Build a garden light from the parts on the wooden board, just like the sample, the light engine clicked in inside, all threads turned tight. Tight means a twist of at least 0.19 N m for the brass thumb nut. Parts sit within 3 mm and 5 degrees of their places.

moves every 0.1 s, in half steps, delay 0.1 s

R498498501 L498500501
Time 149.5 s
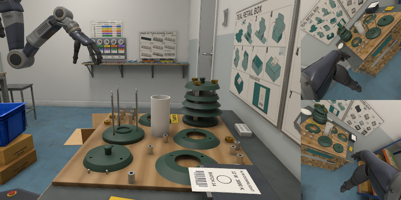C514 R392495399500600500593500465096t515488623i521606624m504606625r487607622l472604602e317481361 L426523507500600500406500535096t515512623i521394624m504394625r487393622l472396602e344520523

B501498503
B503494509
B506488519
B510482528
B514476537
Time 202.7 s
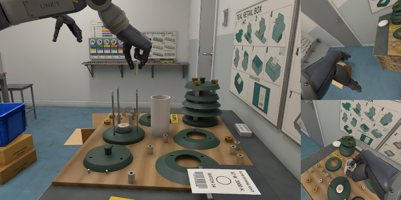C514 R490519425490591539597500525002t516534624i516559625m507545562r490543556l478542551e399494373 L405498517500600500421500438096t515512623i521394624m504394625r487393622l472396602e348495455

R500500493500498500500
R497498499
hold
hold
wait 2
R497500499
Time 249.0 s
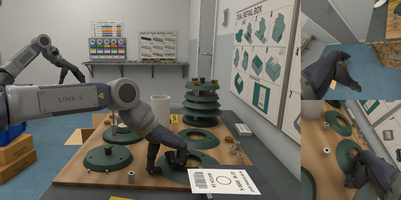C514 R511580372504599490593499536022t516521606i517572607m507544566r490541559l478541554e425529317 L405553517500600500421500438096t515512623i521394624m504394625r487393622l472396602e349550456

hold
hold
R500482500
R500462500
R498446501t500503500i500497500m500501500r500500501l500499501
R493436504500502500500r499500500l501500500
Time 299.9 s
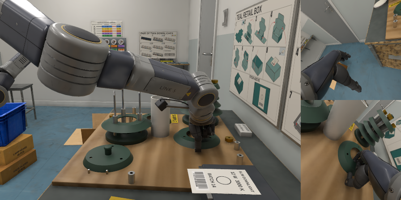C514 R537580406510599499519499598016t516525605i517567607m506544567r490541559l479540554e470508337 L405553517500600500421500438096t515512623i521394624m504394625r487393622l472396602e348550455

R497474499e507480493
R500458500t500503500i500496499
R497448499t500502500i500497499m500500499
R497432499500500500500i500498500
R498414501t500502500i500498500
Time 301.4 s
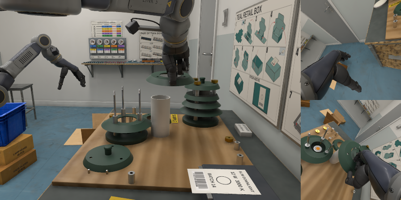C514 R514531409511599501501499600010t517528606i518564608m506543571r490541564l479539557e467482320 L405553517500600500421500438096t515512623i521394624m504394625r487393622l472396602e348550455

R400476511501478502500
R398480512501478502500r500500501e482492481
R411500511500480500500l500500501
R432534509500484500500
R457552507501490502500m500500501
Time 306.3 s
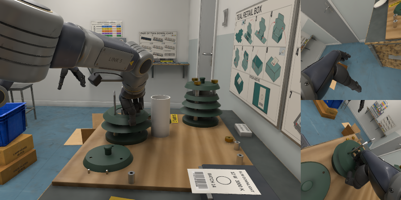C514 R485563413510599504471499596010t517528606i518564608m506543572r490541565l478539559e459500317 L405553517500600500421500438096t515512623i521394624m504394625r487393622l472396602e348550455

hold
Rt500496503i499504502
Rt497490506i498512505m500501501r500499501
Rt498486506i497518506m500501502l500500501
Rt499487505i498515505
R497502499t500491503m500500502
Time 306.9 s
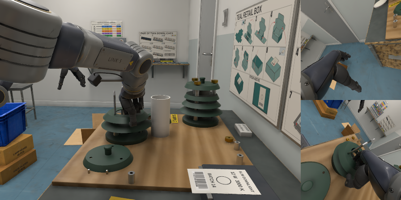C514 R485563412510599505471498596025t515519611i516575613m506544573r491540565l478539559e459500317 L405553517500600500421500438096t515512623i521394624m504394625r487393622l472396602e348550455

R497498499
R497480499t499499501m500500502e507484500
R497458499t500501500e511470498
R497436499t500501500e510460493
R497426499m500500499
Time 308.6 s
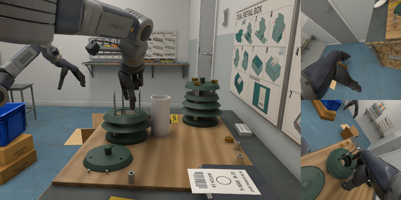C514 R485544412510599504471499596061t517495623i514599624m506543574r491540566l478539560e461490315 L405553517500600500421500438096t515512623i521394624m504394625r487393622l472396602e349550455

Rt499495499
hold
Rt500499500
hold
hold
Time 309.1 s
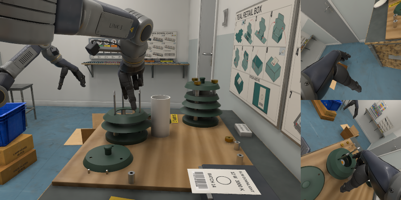C514 R485544412510599504471499596072t515487623i515606624m506543574r491540566l478539560e461490315 L405553517500600500421500438096t515512623i521394624m504394625r487393622l472396602e349550455

hold
R498486501t500512502i500492502
R499472498498500501500i500489502
R500464486498496504500t500513501i500488501
R502464470497488507500t500510500i500489500
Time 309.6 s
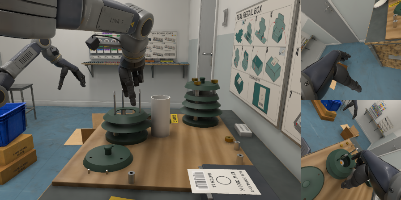C514 R485540412509600504471499596056t515498625i515596626m506543574r491540566l478539560e462488315 L405553517500600500421500438096t515512623i521394624m504394625r487393622l472396602e349550455

R505482453496480512500t500509500i500490500e498490497
R506502441492474517500t500510500i500489500
R507518435490472518500t500511500i500489500
R506524436490472518500t500509500i500489500
R506528436489474517500t500509500i500488500
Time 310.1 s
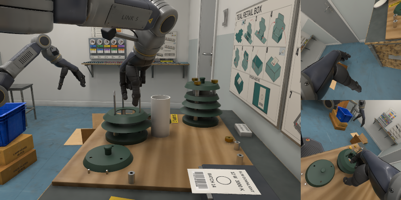C514 R486540397495600498451499587032t515513625i515579626m506543574r491540566l478539560e461487314 L405553517500600500421500438096t515512623i521394624m504394625r487393622l472396602e348550455

R507528438488474515500t500509500i500494500e516494513
R505528439488472515500t500505500
R505526439487472513500t500503499i500493499m500500499
R505528439484474513500t500503500i500497500m500501500
R505528439484474513500t500504499i500496499m500501500
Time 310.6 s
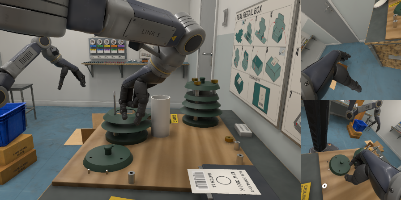C514 R488548379483597485430499572018t515523624i516568625m506543574r491540566l478539560e464488317 L405553517500600500421500438096t515512623i521394624m504394625r487393622l472396602e349550456

R504530440486474512500t500509498i500493498m500500498r500501498l501500498e520498523
R503534443485474510500t499501500i499501500m500500501r500500501l501500500e521496524
R503544450486478507500e518506524
R501550461490482507500e517518525
R499552477493488504500
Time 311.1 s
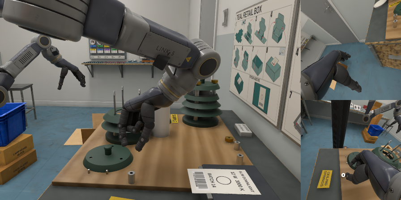C514 R490558363479592468416500554014t515526624i515567625m506544574r491540566l479539559e469488323 L405553517500600500421500438096t515512623i521394624m504394625r487393622l472396602e348550455

R498548489t500499500
R498536497
R497522499499500498500
R498512501
hold
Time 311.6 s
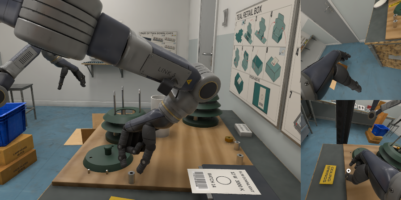C514 R490568361479591465414500551016t515525624i515568625m506544575r491540566l479539559e470494326 L405553517500600500421500438096t515512623i521394624m504394625r487393622l472396602e348550455

R498500501
hold
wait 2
R494510502
R492520503
R495522503
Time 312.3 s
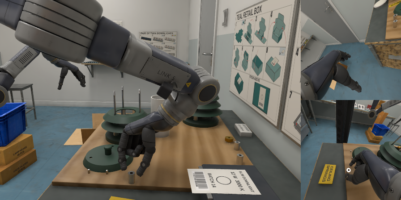C514 R490571361479591465414500551016t515525624i515568625m506544575r491540566l479539559e470495327 L405553517500600500421500438096t515512623i521394624m504394625r487393622l472396602e348550455

R498518501
R497512499
hold
hold
R498498501
hold
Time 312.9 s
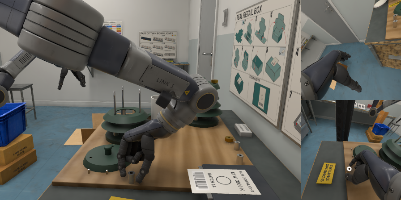C514 R490574361479591465414500551016t515525624i515568625m506544575r491540566l479539559e470498328 L405553517500600500421500438096t515512623i521394624m504394625r487393622l472396602e348550455

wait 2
Rt500505500i500495500
hold
Rt500505500i500494500
Rt501505500i501494500
Rt500504500i501494500
Rt500504500i501494500
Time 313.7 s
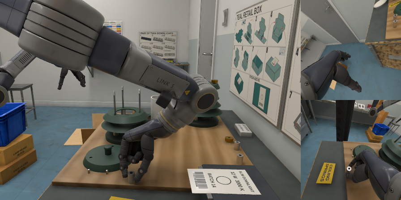C514 R490574361479591465414500551007t515531624i515562626m506544575r491540566l479539559e470498328 L405553517500600500421500438096t515512623i521394624m504394625r487393622l472396602e348550455

Rt500501499i500498499
Rt501506498i501495498m500500499r499501499l500500499
Rt501510497i501491497m500500497r500500497l500500497
Rt501512496i502489496r500500497
Rt501511497m500500497r500500497
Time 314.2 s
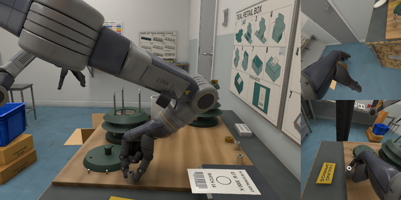C514 R490574361479591465414500551003t515533624i516558625m506544574r490540565l479539558e470498328 L405553517500600500421500438096t515512623i521394624m504394625r487393622l472396602e348550455

Rt501511497m500500497r500500497l501500498e496512501
Rm500500497r500500497l501501498e494522502
R497492499m500500497r500500497l500501498
R497470499t501512497m500500497r500500497l500500498
R498446504500504500500m500500497l500500498
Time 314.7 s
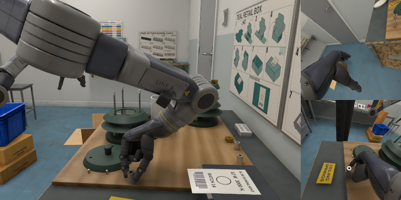C514 R489574361479591465414500551003t515533624i516558625m507544569r490540561l479540555e468500328 L405553517500600500421500438096t515512623i521394624m504394625r487393622l472396602e349550455

R500426514500518500500m500500497r500501497l500501498
R502418525498534501500
R502434535498548501500m500500497l500501498
R503454544500558500500r499501499
R502462547500560500500
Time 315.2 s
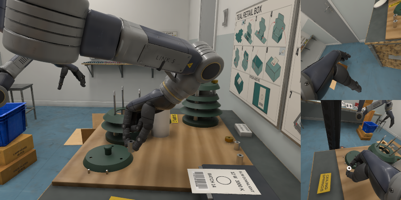C514 R490556367472591470428500570003t515533624i516558625m507544565r491541557l479541552e466495322 L405553517500600500421500438096t515512623i521394624m504394625r487393622l472396602e349550455

R502464547500560500500e476502475
R502464547500562500500m500501499r500502499e471500471
R501464545500562500500e467502469
R499464546502562499500e462506468
R499464546502562499500e464504471
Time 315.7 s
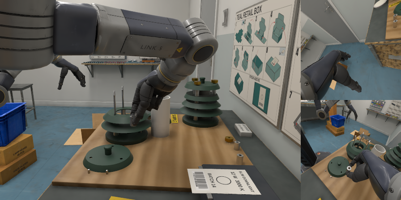C514 R491546380460591491479501598003t515533624i516558625m507545563r490543556l478541551e459496315 L405553517500600500421500438096t515512623i521394624m504394625r487393622l472396602e348550455

R499464546500560500500e464498471
R499466546500560500500e465494473
R499464546502562499500e466490474
R498464544502562499500e473480477
R498464544500562500500
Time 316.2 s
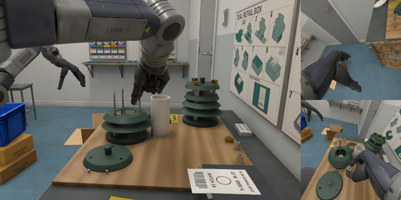C514 R491536394462591515536500593003t515533624i516558625m507545562r490543556l478541551e449495307 L405553517500600500421500438096t515512623i521394624m504394625r487393622l472396602e348550455

R496466545500562500500
R496466545500558500500
R496468545500556500500t502511497
R495468544501556502500e529474515
R495468544501556502500e541520530
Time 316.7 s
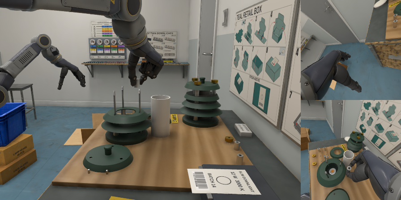C514 R492527407476592532580501559003t515533624i516558625m507545562r490543556l478541551e449482304 L405553517500600500421500438096t515512623i521394624m504394625r487393622l472396602e349550455

R498468544500558500500e561524549
R499470546500562500500e578500564
R500498543502556499500e576498575
R498532537501544497500
R497546521499528498500
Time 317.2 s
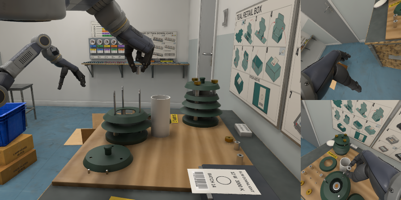C514 R492521420495591541599501510003t516533624i516558625m507545562r490543556l478541551e465484318 L405553517500600500421500438096t515512623i521394624m504394625r487393622l472396602e348550455

R499544506
R499530498500502500500
R498512497
hold
hold
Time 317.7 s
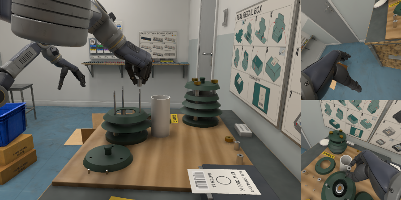C514 R492531423501591541600500498003t516533624i516558625m507545562r490543556l478541551e469490324 L405553517500600500421500438096t515512623i521394624m504394625r487393622l472396602e348550455

hold
hold
hold
R497502499
R496506501
R496508501e501500502
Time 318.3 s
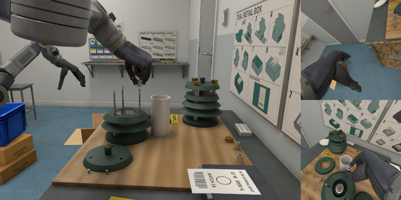C514 R492531423501591541600500498003t516533624i516558625m507545562r490543556l478541551e469491324 L405553517500600500421500438096t515512623i521394624m504394625r487393622l472396602e348550455

R498506501e502498503
R498506501e501502502
R497510499
R497510499
R497508499
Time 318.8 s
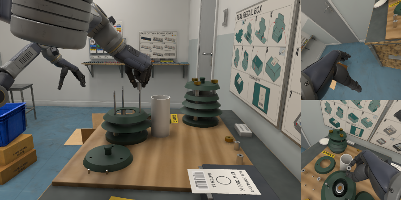C514 R492534423501591541600500498003t516533624i516558625m507545562r490543556l478541551e469491324 L405553517500600500421500438096t515512623i521394624m504394625r487393622l472396602e348550455

R497504499
R497502499
R497502499
hold
hold
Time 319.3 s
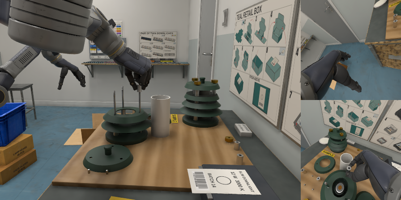C514 R492535423501591541600500498003t516533624i516558625m507545562r490543556l478541551e468492324 L405553517500600500421500438096t515512623i521394624m504394625r487393622l472396602e348550455

hold
R497518499t502518493i502484494m500500501
R497540499t503522491i503480492
R497558499t503522491e490528499
R498564501i504478491e490530499
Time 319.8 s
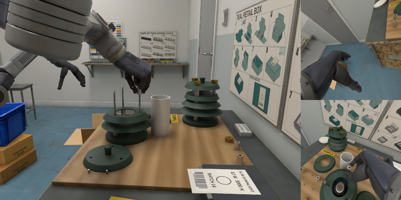C514 R492540423501591541600500498002t516535624i516559625m507545563r490543556l478541551e467495324 L405553517500600500421500438096t515512623i521394624m504394625r487393622l472396602e348550455

R497554499e489528502
R499538498
R498518501
R498506501
hold
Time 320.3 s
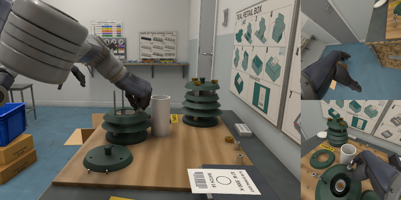C514 R492552423501591541600500498002t516535624i518558626m507545563r490543556l478541551e465501324 L405553517500600500421500438096t515512623i521394624m504394625r487393622l472396602e348550455

hold
hold
R498504501
R498506501
R497504499
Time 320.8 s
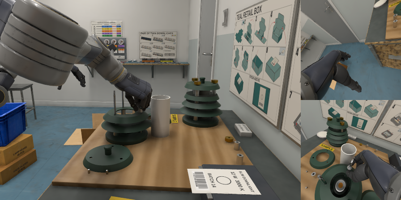C514 R492553423501591541600500498002t515535624i518558626m507545563r490543556l478541551e465502324 L405553517500600500421500438096t515512623i521394624m504394625r487393622l472396602e348550455

R497502499
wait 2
Rt502511497i500488496
Rt500499500i500499500
Rt500498500i500501500
Rt500498500i501502500
Rt500497500i500503500
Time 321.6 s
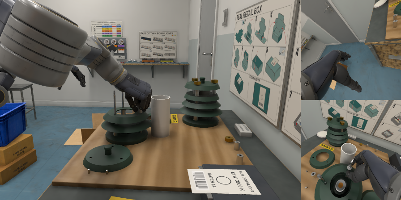C514 R492554423501591541600500498005t515533624i518560626m507545563r490543556l478541551e464502324 L405553517500600500421500438096t515512623i521394624m504394625r487393622l472396602e348550455

Rt500493500i499508499m500499503r500499502l500499501
Ri498507499m500498506r500497503l500498505
Ri498505500m500498507r500498506
Ri498502500m500500506r500499504
Rm500500505
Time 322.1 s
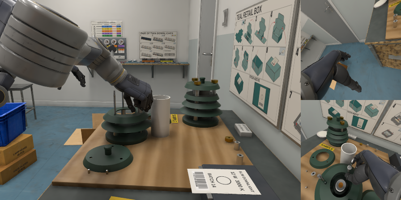C514 R492554423501591541600500498015t515526624i516568625m507543570r490540560l478539555e464502324 L405553517500600500421500438096t515512623i521394624m504394625r487393622l472396602e348550455

R498484501m500500502r500500502l501500502
R498462501t500500501m499500502
R499434498r500500502e516462499
R499410498r500500502l500500502e522446500
R506400498r500500502e519444500
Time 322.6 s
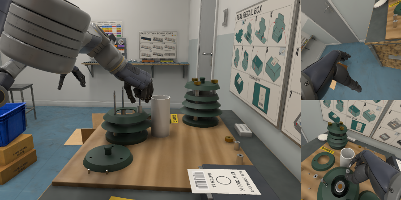C514 R492543422501591541600500498015t515525625i515569625m506543574r490540563l479539557e466498324 L405553517500600500421500438096t515512623i521394624m504394625r487393622l472396602e348550455

R520404494r500500502l500500502e512446497
R545438485e499460488
R574488475r500500501e487486480
R592524468e481506479
R595540466e485512484
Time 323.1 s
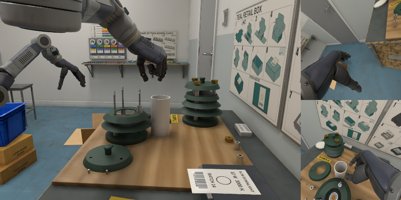C514 R505528419501591540600500498015t515526625i515569625m506543574r490540566l479539560e468487321 L405553517500600500421500438096t515512623i521394624m504394625r487393622l472396602e348550455

R596544468
R594544469
R593542467
R593544467e510510515
R592544468e517506522
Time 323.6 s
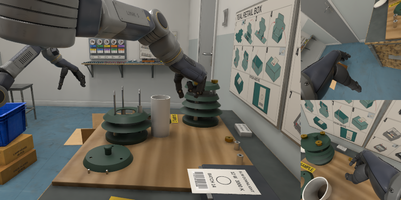C514 R532540410500591541600501498015t515526625i515569625m506543574r490540566l479539560e466491320 L405553517500600500421500438096t515512623i521394624m504394625r487393622l472396602e348550455

R593544470e520512530
R593546470e523518538
R592548468499498498500e525520546
R579558471e524530551
R561574479e515540552
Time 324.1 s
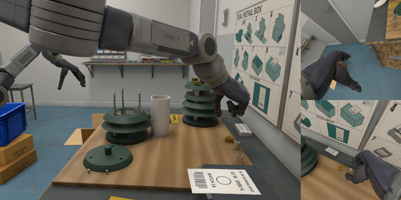C514 R558553402500591541600501499015t515526625i515569625m506543574r490540566l479539560e471494329 L405553517500600500421500438096t515512623i521394624m504394625r487393622l472396602e348550455

R537576487e510542548
R514562493e503534534
R499540498e500522519
R496518501e501510509
R497506499
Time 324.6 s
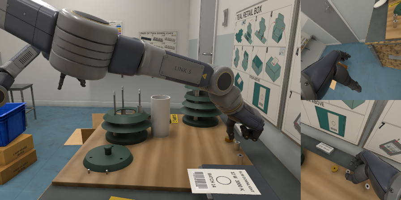C514 R565568400500591541600500499015t515526625i515569625m506543574r490540566l479539560e473502339 L405553517500600500421500438096t515512623i521394624m504394625r487393622l472396602e348550455

hold
R497500502
hold
hold
hold
R496508501
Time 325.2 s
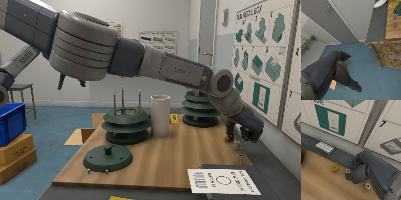C514 R565569400500591540600500499015t515526625i515569625m506543574r490540566l479539560e473503339 L405553517500600500421500438096t515512623i521394624m504394625r487393622l472396602e348550455

R496520501
R497522502502502499500
R498516501
R497508499500500500500
R497502499
